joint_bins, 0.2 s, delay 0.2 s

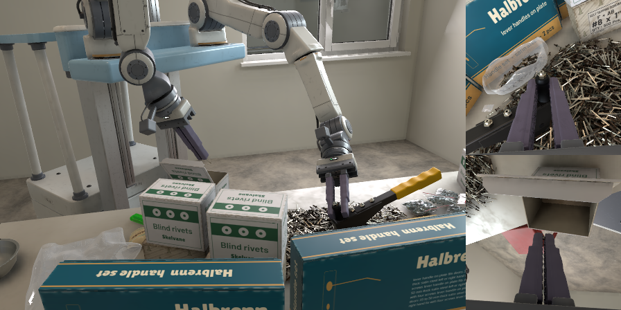R joints 26 48 143 104 30 128, 545 -185 866, 17 45 -88, -97 -10 -24, 2. L joints -13 94 57 112 52 9, 853 -133 784, 37 -84 -39, -92 -26 -31, 14. Torso joints 779. Camera 1057 -725 1144, -57 74 -36, 80 60 -5

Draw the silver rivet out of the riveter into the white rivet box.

128 143 122 141 131 113 0 128 128 128 128 128 128 0 128
